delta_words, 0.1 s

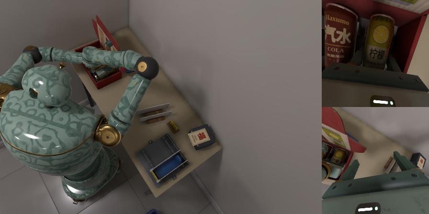R -72 976 670, 59 74 32, 80 -48 -36, 100. L -188 1222 764, 27 95 17, 55 0 -84, 58. Base. Camera 1250, 13 90 41, 99 -14 0

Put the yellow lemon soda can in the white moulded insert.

R right 0 L down 2 near 2 tipaway 2 tipright 2 close 10 B500500500
